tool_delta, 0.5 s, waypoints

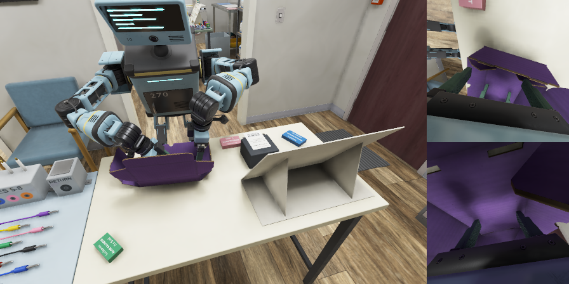R -186 599 601, 58 81 7, -13 0 99, 78. L -73 521 621, -18 96 19, 12 22 -97, 110. Base. Camera 618, -2 62 78, 100 2 0

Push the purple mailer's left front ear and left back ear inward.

R508501511500502500500 L503501512489501502501 B500500500
